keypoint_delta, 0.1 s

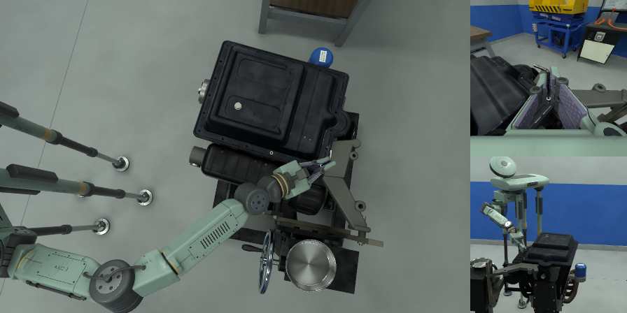R 249 866 128, 86 32 41, 43 0 -90, 4. Camera 1885, 0 99 17, 100 0 0

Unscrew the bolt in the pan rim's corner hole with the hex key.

R503503497493500511491500521
